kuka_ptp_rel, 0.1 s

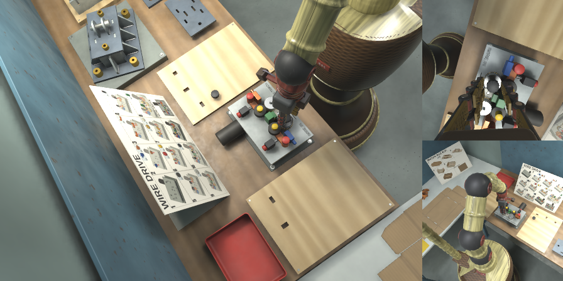R joints -10 2 37 108 0 33 -92, 471 76 106, -1 -1 -100, 98 22 -1, 35. Torso joints 268. Camera 776 287 1007, -11 -33 -94, -72 68 -15

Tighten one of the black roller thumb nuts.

PTP_REL {A1 0.00, A2 0.38, A3 -0.64, A4 0.40, A5 0.00, A6 -0.15, A7 0.00}
GRIP(17.2)
